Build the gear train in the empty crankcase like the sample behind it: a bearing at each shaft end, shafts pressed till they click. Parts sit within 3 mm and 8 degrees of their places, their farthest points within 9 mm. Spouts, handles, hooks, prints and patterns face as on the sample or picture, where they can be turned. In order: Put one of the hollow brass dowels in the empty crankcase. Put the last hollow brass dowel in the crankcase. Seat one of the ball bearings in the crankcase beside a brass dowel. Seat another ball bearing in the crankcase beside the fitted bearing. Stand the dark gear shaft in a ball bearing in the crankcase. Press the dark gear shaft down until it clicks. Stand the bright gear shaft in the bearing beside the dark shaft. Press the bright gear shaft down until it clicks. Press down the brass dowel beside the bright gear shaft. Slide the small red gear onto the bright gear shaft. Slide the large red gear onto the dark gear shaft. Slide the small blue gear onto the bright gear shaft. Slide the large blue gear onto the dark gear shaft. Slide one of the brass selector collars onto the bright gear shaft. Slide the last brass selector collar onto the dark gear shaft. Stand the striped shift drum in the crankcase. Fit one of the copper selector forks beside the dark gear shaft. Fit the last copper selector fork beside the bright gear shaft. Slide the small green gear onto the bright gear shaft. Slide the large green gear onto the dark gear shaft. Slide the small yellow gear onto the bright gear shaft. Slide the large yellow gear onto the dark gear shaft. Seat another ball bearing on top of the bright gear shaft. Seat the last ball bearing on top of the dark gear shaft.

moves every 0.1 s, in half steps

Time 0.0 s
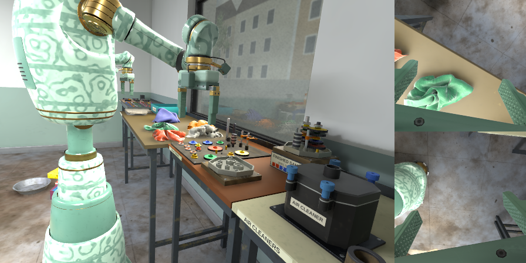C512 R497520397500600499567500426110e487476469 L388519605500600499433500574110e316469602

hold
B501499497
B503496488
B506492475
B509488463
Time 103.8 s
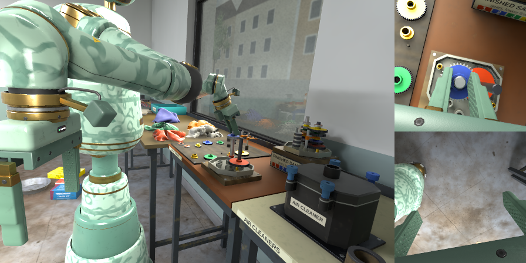C512 R448542319499600500503500400110e489495378 L539543467545587520541500409022e485503522

L498548500
L498550500
L498552500
L498552500
L498548500
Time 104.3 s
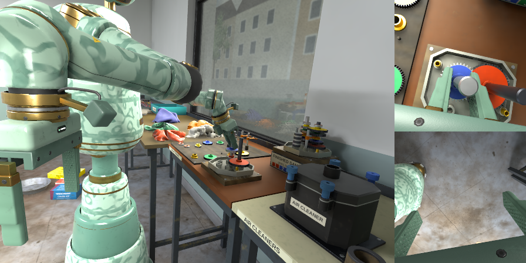C512 R448542319499600500503500400110e489495378 L539559467545587520541500409022e482508521

L498532500
L498514500
L498504500
L498502500
L498502500500500502500
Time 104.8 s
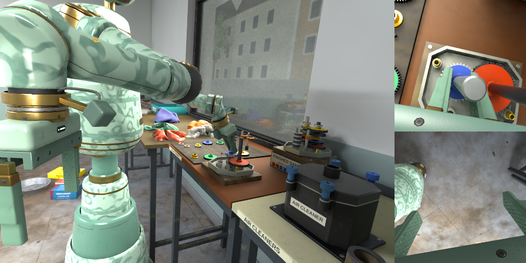C512 R448542319499600500503500400110e489495378 L539562467545587520540500409022e482509520

hold
L498502500500500500510
L498502500500500500508
hold
hold
L500496500
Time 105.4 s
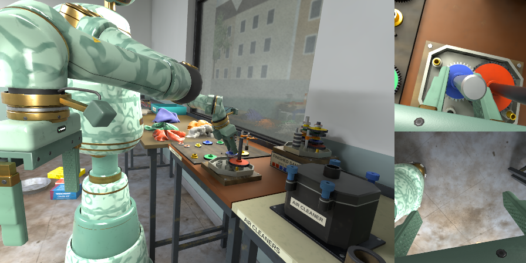C512 R448542319499600500503500400110e489495378 L539562467545587520540501408030e482509520

L500484500
L500468500
L500440502
L498416502
L498402502
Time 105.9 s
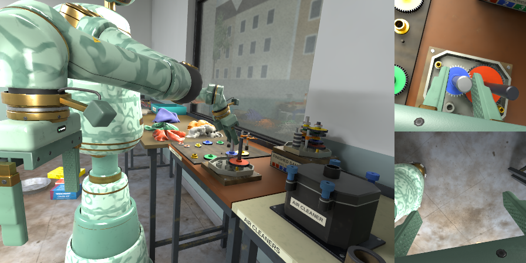C512 R448542319499600500503500400110e489495378 L539550467545587520540500408030e484506521

L498396506
L492408530
L486430558
L483474582
L479516596
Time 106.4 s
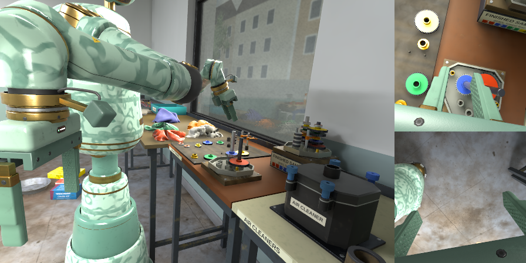C512 R448542319499600500503500400110e489495378 L537531478545587520540500408030e486500532

L477538602
L477542602
L477544600e447528588
L477544598500498500505
L477544598
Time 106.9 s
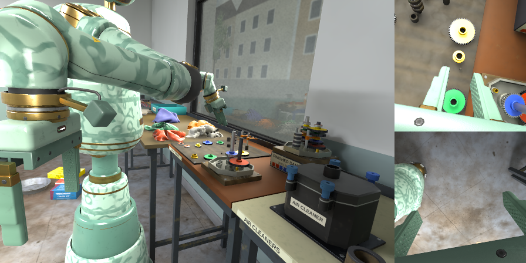C512 R448542319499600500503500400110e489495378 L531542505545587520541500409035e474507557

L477542598
L477542598
L479542598
L479542598
L477542598
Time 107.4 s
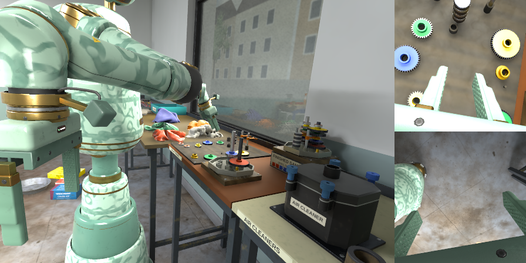C512 R448542319499600500503500400110e489495378 L525554531545587520541500409035e456506578

L477544598
L479546594
L481550584
L486554566
L490548538
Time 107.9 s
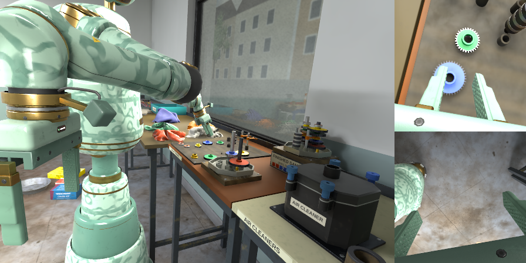C512 R448542319499600500503500400110e489495378 L520567555545587520541500409035e442500589

L496536512
L500518502
hold
L498500500
hold
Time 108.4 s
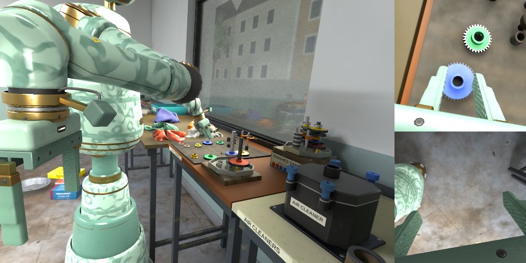C512 R448542319499600500503500400110e489495378 L520572556545587520541500409035e441502588

hold
L500504498
L500510498
L498516500
L498518500
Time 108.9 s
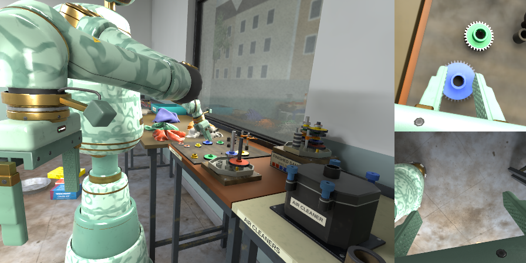C512 R448542319499600500503500400110e489495378 L520575556545587520541500409035e441503588

L500514500
L500506500
L500502500
hold
hold
L500498500500502500465
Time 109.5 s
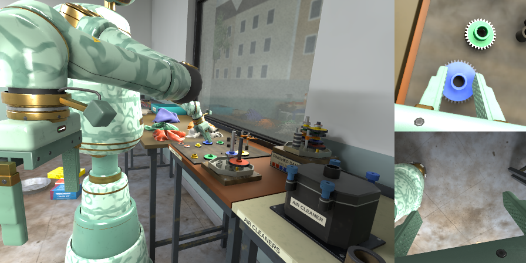C512 R448542319499600500503500400110e489495378 L520576556545587520541500409035e442504587

hold
hold
hold
L500496500
L498484500
L500468498
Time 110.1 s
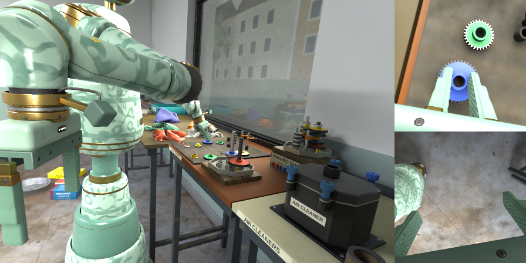C512 R448542319499600500503500400110e489495378 L520574556545587520540500408022e441503588

L502444488
L506426472
L510424448
L517434426
L523446410
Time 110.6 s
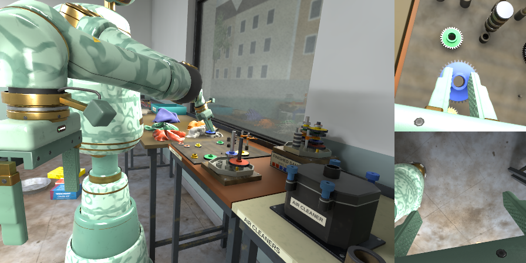C512 R448542319499600500503500400110e489495378 L523557543545587520540500408022e447501586

L525456404
L525462402
L523462402
L523462402
L523462400500500500500
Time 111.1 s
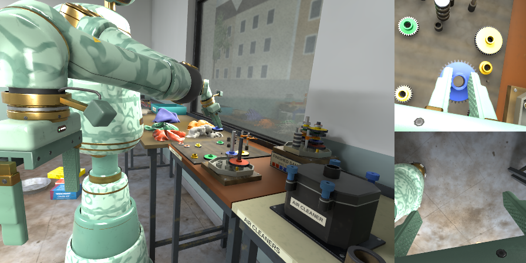C512 R448542319499600500503500400110e489495379 L529547517545587520540500408022e465507569

L523462402
L523462402
L523462402
L523462402
L523462402
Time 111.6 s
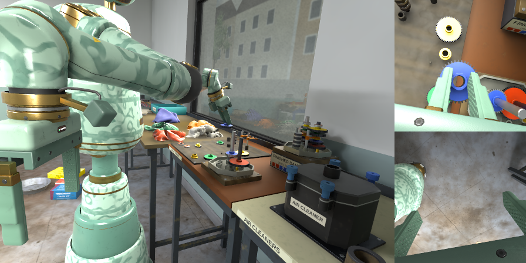C512 R448542319499600500503500400110e489495379 L535538493545587521540501409022e480505546

L523462402e537480404
L523460404e529476402
L523462404
L523468402
L523482404
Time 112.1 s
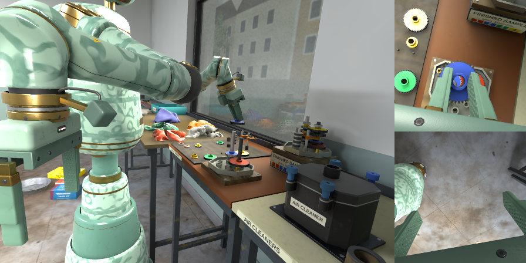C512 R448542319499600500503500400110e489495379 L542528464544587521541501409022e488497519

L519516424
L512546448
L506552476
L502540494
L498522502
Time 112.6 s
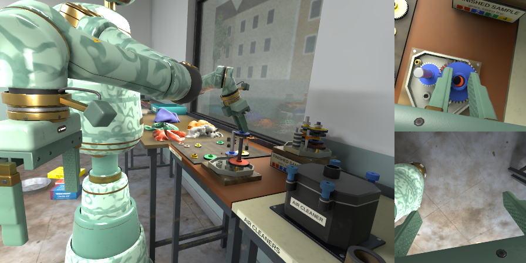C512 R448542319499600500503500400110e489495379 L545538454545587520540501408022e486496506

hold
hold
hold
L500502502
L500506502
L498510502
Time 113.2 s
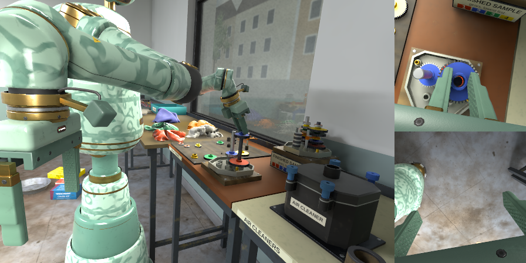C512 R448542319499600500503500400110e489495379 L545539454545587520540501408022e486497507

L498512500
L498516500
L498522500
L500528500
L500534500
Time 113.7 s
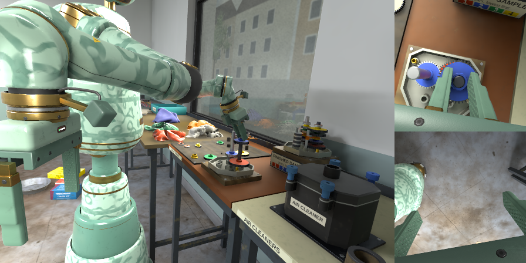C512 R448542319499600500503500400110e489495379 L545546454545587520540501408022e485499507

L498546500
L498556500
L498560502
L498558500
L498538500
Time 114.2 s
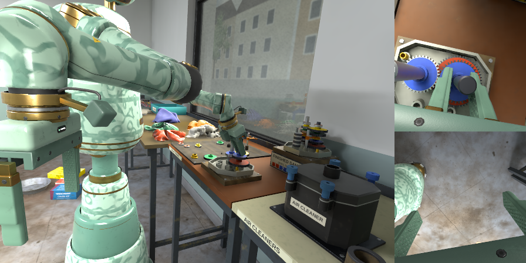C512 R448542319499600500503500400110e489495379 L545561454545587520540501409022e482504505

L498516500
L498504500
hold
hold
L500502502500500500510
L500502502500500500508
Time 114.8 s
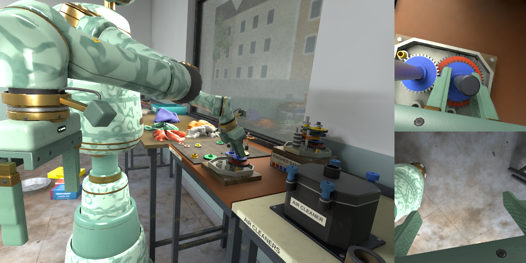C512 R448542319499600500503500400110e489495379 L544562454545587520540500408032e482504504

hold
hold
L498490500
L498478500
L500458500
